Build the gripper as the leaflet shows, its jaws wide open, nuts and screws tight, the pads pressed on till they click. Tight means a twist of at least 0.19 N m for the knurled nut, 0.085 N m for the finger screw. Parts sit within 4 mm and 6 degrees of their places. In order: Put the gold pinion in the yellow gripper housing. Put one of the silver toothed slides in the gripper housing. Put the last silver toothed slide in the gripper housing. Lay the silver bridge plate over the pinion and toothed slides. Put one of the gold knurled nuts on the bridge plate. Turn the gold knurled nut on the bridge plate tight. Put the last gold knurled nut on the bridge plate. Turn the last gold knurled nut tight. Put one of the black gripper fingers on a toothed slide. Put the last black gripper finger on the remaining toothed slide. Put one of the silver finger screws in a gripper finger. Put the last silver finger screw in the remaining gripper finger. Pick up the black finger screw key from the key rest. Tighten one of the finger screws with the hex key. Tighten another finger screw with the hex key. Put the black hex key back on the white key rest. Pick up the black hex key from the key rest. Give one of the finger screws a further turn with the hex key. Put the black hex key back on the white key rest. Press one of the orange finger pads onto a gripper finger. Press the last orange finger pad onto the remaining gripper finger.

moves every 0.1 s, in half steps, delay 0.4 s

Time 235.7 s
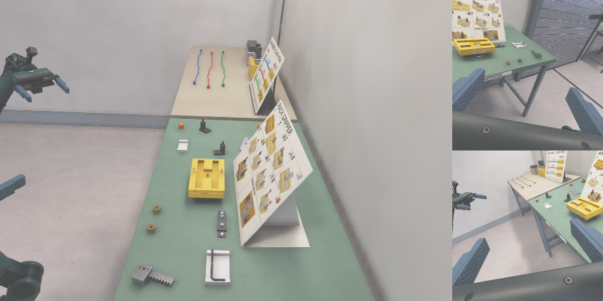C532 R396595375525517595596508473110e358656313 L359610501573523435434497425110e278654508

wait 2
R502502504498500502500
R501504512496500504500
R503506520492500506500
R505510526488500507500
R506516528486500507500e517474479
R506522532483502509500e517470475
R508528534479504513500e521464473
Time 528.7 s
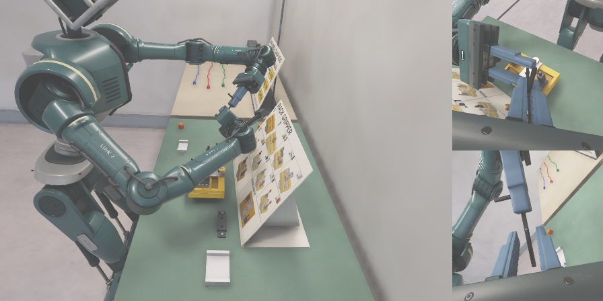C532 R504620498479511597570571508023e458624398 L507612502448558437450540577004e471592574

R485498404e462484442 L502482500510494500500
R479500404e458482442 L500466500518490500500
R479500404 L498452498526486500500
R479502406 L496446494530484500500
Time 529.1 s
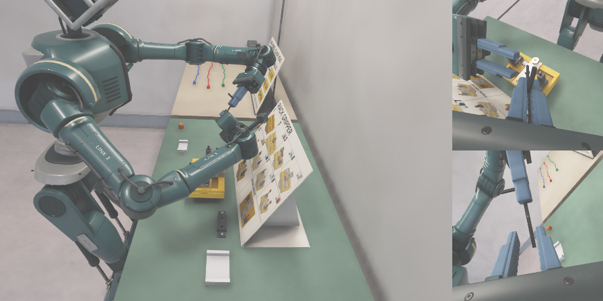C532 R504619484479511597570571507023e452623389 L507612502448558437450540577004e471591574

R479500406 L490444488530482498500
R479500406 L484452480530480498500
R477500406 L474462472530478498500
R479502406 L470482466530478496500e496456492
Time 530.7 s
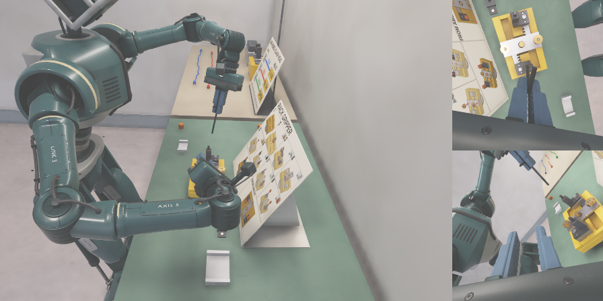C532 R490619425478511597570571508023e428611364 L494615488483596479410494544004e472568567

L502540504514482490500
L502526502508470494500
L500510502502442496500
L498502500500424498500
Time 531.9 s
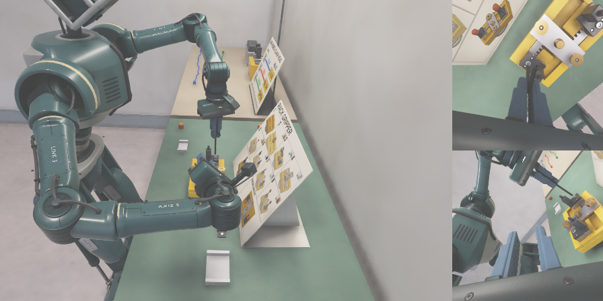C532 R490619425478511597570571508023e428611364 L494636488500600500412500453004e474565558

L502508496
L500508498
L500508500
L500508500
L500508500
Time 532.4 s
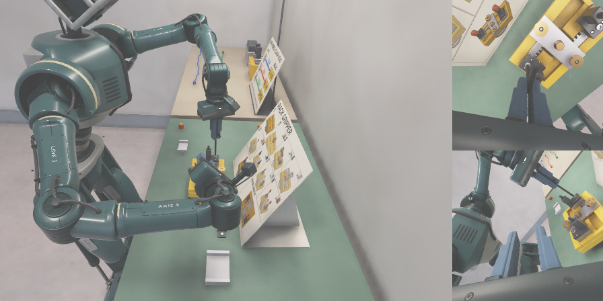C532 R490619425478511597570571508023e428611364 L494637488500600500412500453004e474566557

hold
L500504500
hold
L500504500498502500500
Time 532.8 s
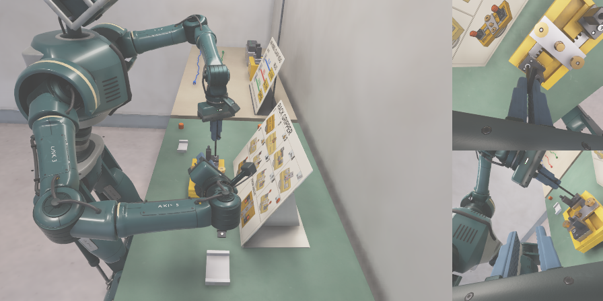C532 R490619425478511597570571508023e428611364 L494638488500600501412500453004e474566557

L502504500500518500500
L502504500500536500500e500498498
L500504500500544500500
L500504500500544500500
L500504500500544502500
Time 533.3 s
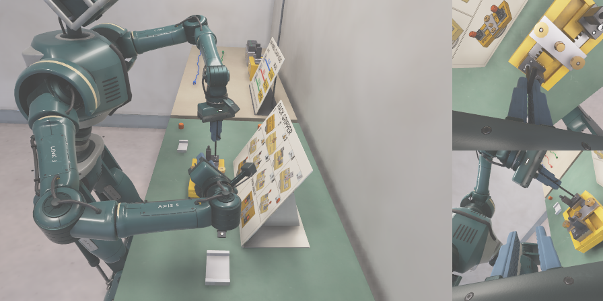C532 R490619425478511597570571508023e428611364 L494638488500600500409500458004e474567557

L502504500500546502500
L500504500500546500500
L500504500500544500500
L500504498500544502500
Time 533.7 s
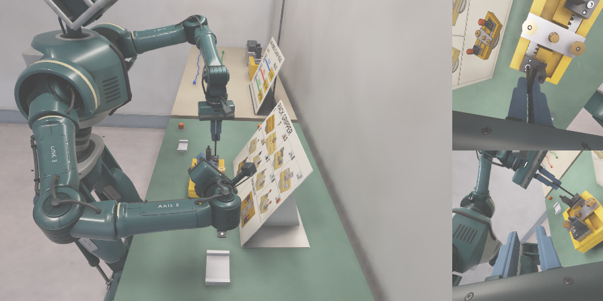C532 R490619425478511597570571508023e428611364 L494638488500600500401500490004e474567558

L502504498500542502500
L500504500500526500500
L500504500498510500500
hold
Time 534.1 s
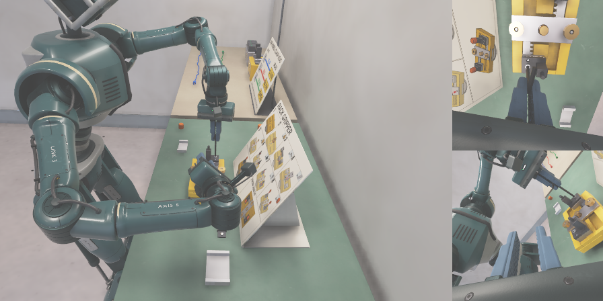C532 R490619425478511597570571508023e428611364 L494638488500600500402500519004e474568558

hold
L500504498500514500500
L500504498500530500500
L500504500500536500500
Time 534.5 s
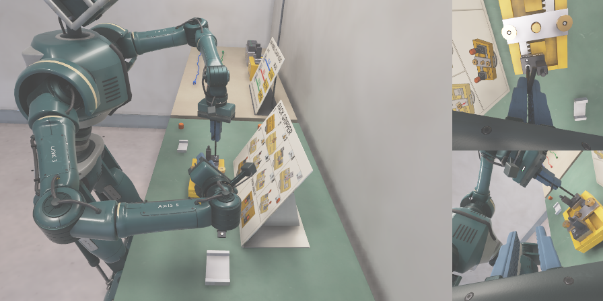C532 R490619425478511597570571508023e428611364 L495638488500600500406500535004e475569558

L500504500500532502500
L500504500500520502500
hold
hold
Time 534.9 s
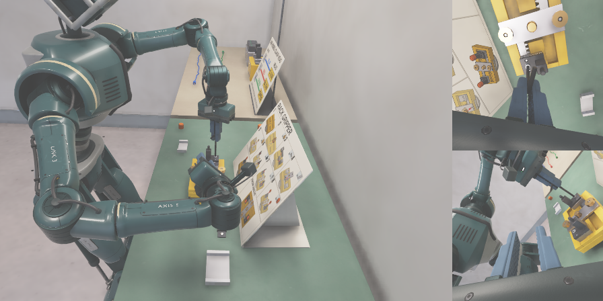C532 R490619425478511597570571508023e428611364 L495638488501600500414500551004e475570558

L500504500500516500500
L500504500500532500500
L500504500500536502500
L500504500500534502500
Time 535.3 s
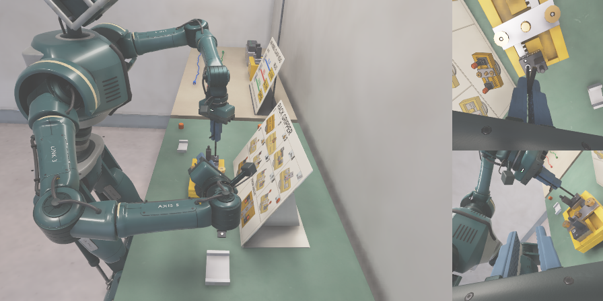C532 R490619425478511597570571508023e428611364 L495638488500600500419500558004e475570558

L500504500500522500500
hold
hold
L500504500500516502500
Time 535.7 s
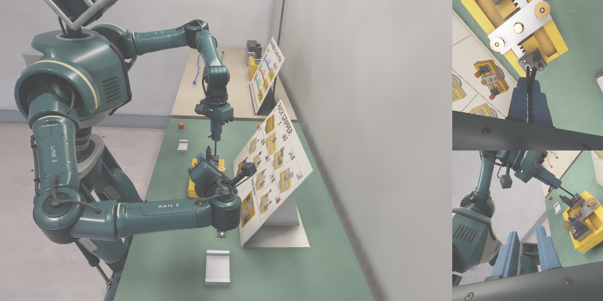C532 R490619425478511597570571508023e428611364 L495638488500600500433500574004e475571558

L500504500500532502500
L500504500500538502500
L500504500500538500500
L500504500500524500500
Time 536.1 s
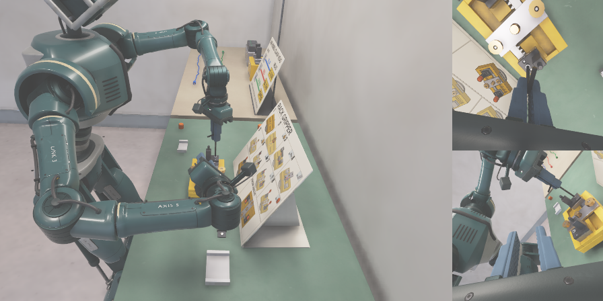C532 R490619425478511597570571508023e428611364 L495638488500600500442500581004e475571558

hold
hold
L500504500500518502500
L500504498500538502500
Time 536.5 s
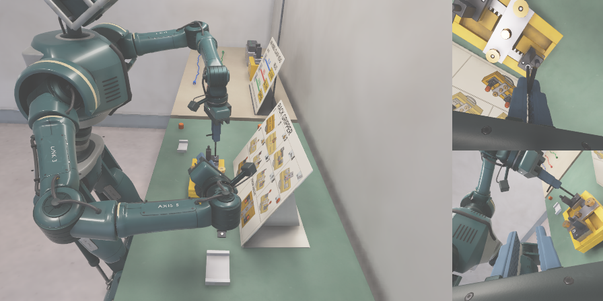C532 R490619425478511597570571508023e428611364 L495638488500600500463500593004e475572559

L500504498500544500500
L500504498500540500500
L500504500500526500500
Le500496498
